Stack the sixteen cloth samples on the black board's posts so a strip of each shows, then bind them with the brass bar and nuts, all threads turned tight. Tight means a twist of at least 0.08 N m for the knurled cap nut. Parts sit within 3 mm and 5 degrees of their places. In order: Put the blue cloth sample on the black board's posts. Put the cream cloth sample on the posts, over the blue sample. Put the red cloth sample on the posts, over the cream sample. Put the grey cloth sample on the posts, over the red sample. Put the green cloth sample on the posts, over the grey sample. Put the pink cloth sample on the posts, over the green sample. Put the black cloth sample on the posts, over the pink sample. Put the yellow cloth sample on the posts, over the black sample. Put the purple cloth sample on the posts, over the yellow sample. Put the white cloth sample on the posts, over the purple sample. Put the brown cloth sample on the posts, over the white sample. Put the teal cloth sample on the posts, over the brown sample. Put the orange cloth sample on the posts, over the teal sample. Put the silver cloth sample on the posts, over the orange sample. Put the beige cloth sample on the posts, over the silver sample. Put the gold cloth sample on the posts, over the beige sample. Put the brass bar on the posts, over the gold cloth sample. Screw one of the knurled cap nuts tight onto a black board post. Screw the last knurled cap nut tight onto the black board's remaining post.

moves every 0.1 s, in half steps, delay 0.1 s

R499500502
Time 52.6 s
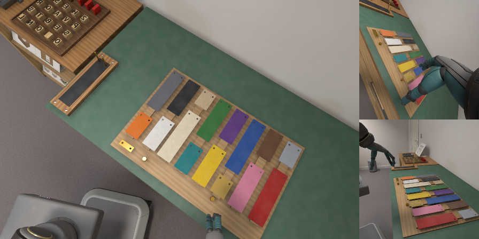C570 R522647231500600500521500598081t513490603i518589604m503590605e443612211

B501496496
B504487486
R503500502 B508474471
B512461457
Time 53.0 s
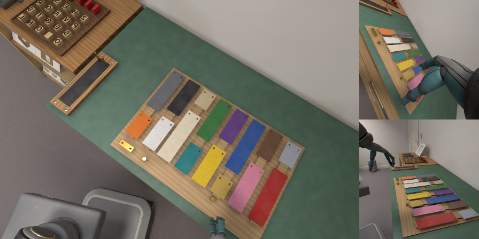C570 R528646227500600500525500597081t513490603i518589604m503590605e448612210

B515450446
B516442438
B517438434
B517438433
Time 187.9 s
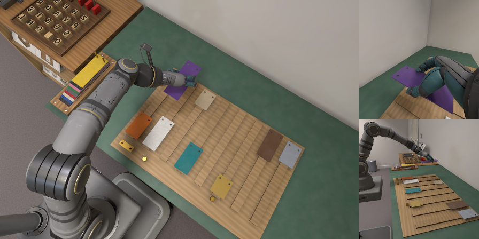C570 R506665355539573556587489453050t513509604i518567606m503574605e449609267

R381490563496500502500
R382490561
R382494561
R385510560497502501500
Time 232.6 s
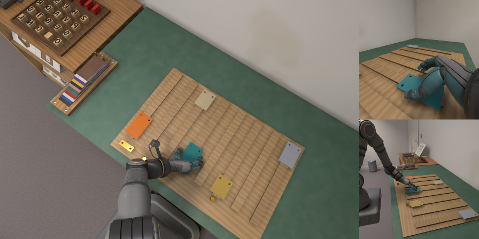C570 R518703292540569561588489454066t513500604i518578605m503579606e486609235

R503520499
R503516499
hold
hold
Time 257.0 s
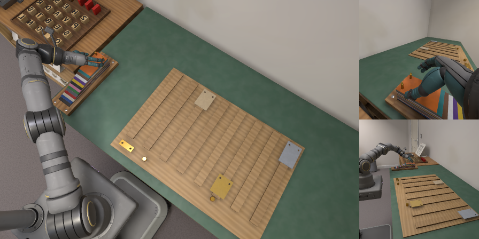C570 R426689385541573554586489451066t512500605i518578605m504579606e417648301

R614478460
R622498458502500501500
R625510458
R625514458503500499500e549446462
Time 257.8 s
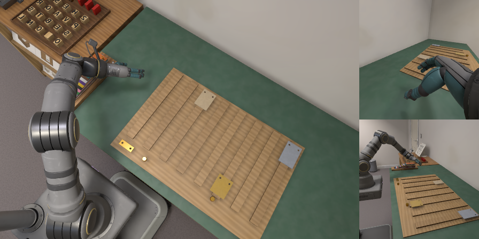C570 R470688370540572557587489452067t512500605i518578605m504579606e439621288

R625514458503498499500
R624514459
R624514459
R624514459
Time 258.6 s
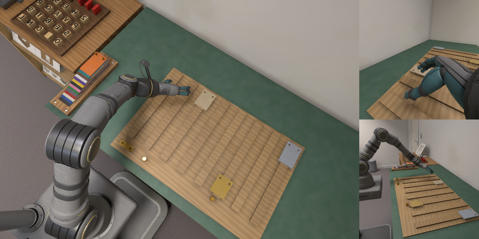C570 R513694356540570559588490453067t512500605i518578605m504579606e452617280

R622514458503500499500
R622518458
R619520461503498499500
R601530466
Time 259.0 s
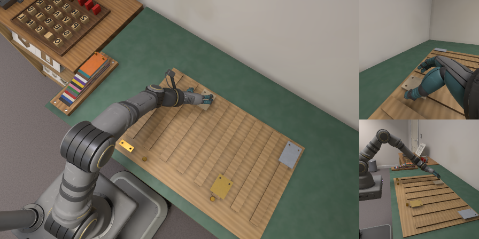C570 R532696350540569560588490453067t512500605i518578605m504579606e458619280

R577536475
R546528484
R520514494
hold
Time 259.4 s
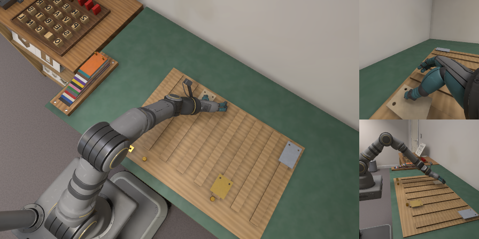C570 R545702346539569561588490454067t512500605i518578605m504579606e465624281

hold
R500500500
hold
B500498500
B500490500
B500479500
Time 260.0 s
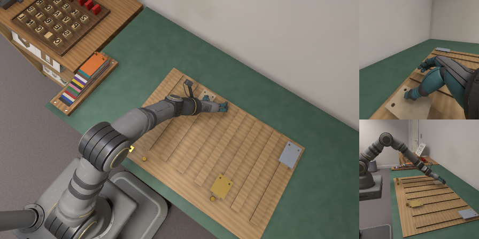C570 R545702346539569561588490454067t512500605i518578605m504579606e465624281

B500467500
B500457500
B500448501
B500441501
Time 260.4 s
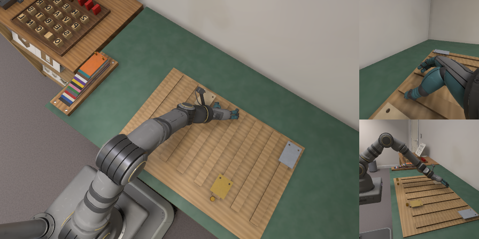C570 R559702335539569561588490454067t512500605i518578605m504579606e479624270

B500436500
B500432500
B500430501
B500430501
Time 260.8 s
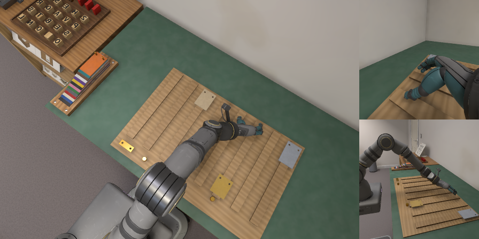C570 R579702321539569561588490454067t512500605i518578605m504579606e496624258

B500433500
B500438500
B500444500
B500452500
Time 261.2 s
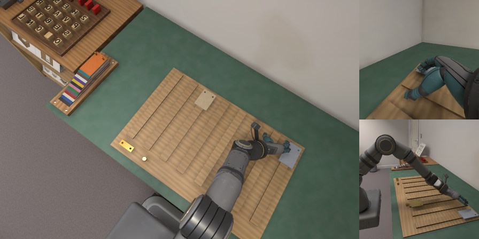C570 R603702304539569561588490454067t512500605i518578605m504579606e523624239

B500462500
B500472501
B500483501
hold
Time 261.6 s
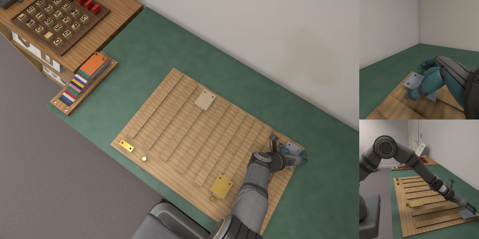C570 R613702297539569561588490454067t512500605i518578605m504579606e533624232

hold
hold
hold
hold
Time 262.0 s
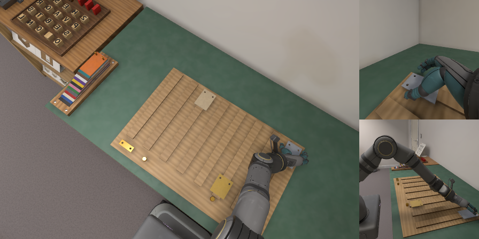C570 R613702297539569561588490454067t512500605i518578605m504579606e533624232

R506504494
R510508492
R511512490
R509514494
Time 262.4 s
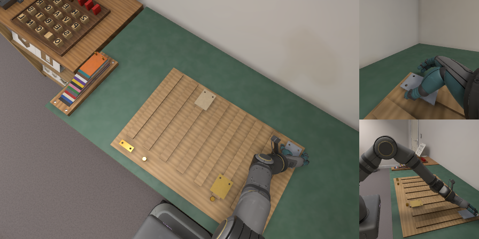C570 R614703296539569561588490454067t512500605i518578605m504579606e534624232

R505518496
R504520498
R501520498
R501516498
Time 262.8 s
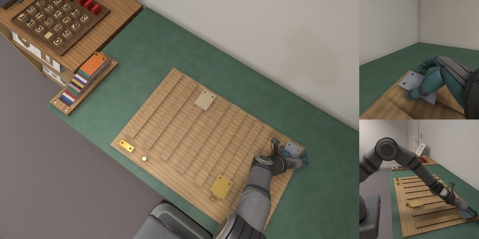C570 R614706295539569561588490454067t512500605i518578605m504579606e535626232

hold
hold
hold
Rt500502500i500496500m500498500
Rt500508500i500491500m500492500
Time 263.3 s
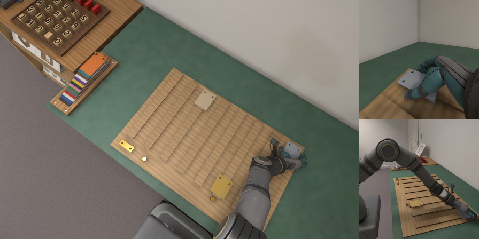C570 R614708295539569561588490454066t512500605i518578605m504579606e535627233

Rt500511500i500487500m500488500
Rt500511500i500488500m500488500
Rt500498500i500495500m500500499
Rt500499500m500499499
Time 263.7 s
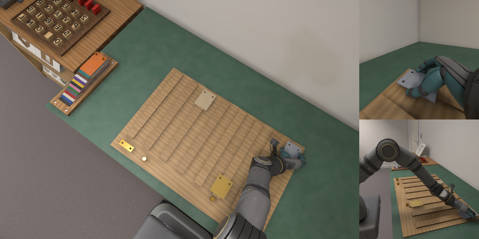C570 R614708295539569561588490454050t513506605i518565605m503572606e535627233

Rt500504500i500499500m500498499
Rt500509500i499497500m500496500
R500496500
R500476500i500497500m500495500
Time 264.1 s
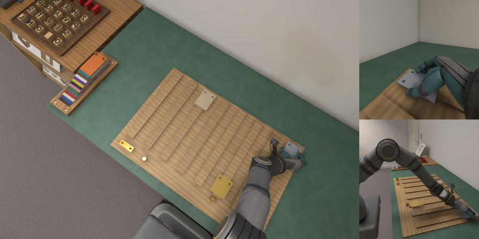C570 R614708295539569561588490454049t513507605i517562605m503573606e535627233

R494452501m500493499
R470428507500502500500i500498500
R440420517t500507499
R407432529497502501500
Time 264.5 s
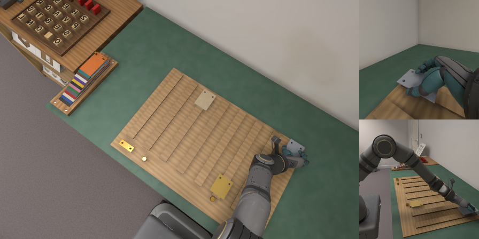C570 R612699296540569561588490454048t513507605i518560605m503573606e533623231

R385452534
R371474537496500502500
R368484538496500502500
R367490540496502502500
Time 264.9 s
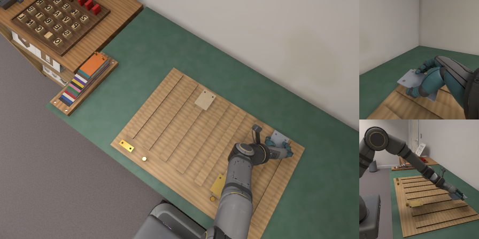C570 R592691302540570560588490454047t513507604i517560605m503573606e524616228

R367490540496502502500
R365492539496502502500
R367490540496500502500
R367490540496500502500t498507500m501493499
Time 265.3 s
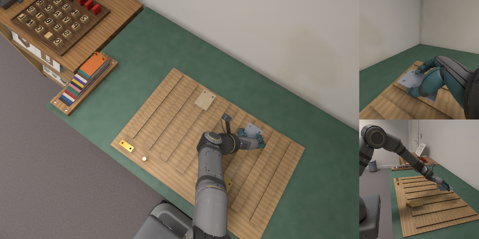C570 R565689310539572558588490453047t513507604i517560605m503573606e515615230

R368490538
R368490538496502502500
R368490538
R368492538496502502500
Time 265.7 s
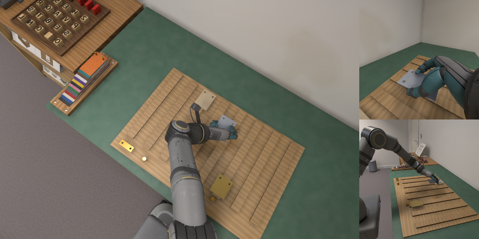C570 R545687316539573556588490453047t512507604i517560605m504573605e511616233

R368492538
R370490539497500501500
R371490537497500501500
R386496533t501507500
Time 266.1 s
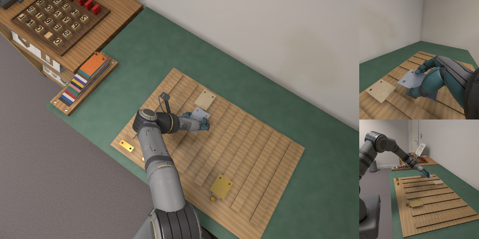C570 R521686323539575554587489452047t512507604i517560605m504573605e503622239

R405502528499500502500
R440504517499500502500
hold
hold
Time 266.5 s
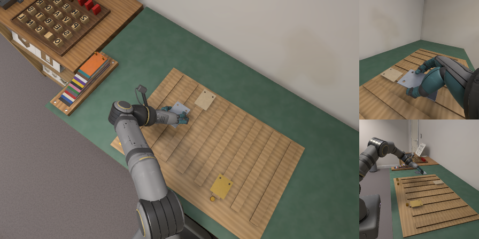C570 R506686327538576553587489452047t513507604i517560605m504573605e496630245

R503498499
hold
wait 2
B500502500
B500510500
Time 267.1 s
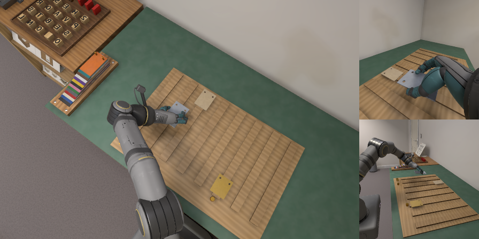C570 R505686327538575553587490452047t513507604i517560605m504573605e495631246

B500521500
B500532500
B500542501
B500551501
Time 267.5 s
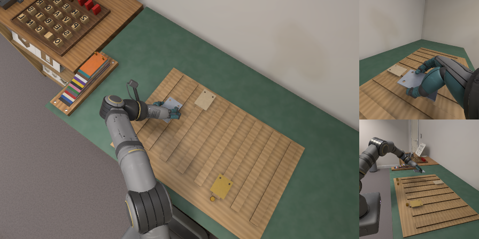C570 R498686333538575553587490452047t513507604i517560605m504573605e489631250

B500559501
B500565500
B500568500
B500570501
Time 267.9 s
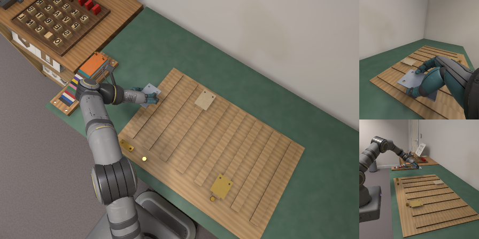C570 R474686350538575553587490452047t513507604i517560605m504573605e464631268

B500570501
B500569501
B500565501
B500559501
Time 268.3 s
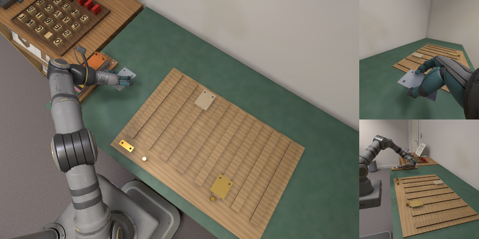C570 R450686366538575553588489453047t513507604i517560605m504573605e441631284

B500551500
B500543500
B500533500
B500522500
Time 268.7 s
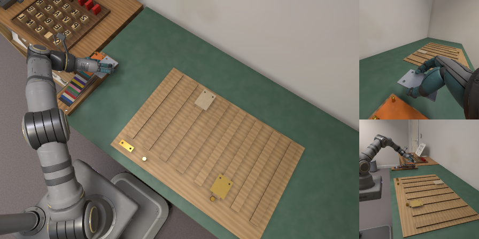C570 R436686376538575553588489453047t513507604i517560605m504573605e428630293

B500510500
hold
hold
R485502512504500498500 B500500500
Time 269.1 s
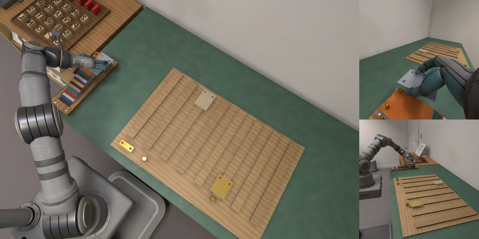C570 R433686378538575554588490453047t513507604i517560605m504573605e424630296

R469504523509500494500
R458506533511500493500
R458506533512500491500
R467508527510500495500
